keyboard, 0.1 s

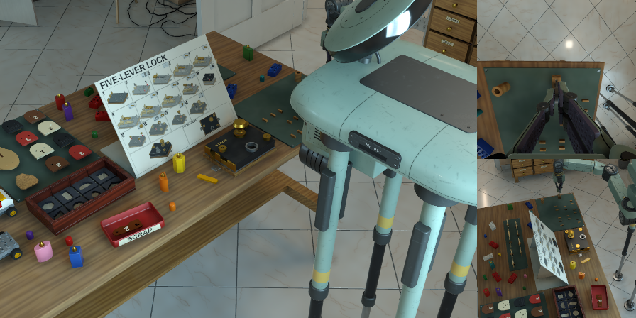R 319 1068 1808, 0 100 0, 70 0 -71, 4. Base. Camera 1960, 0 63 78, 100 0 0

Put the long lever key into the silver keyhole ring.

> a4 r12 s5 x4
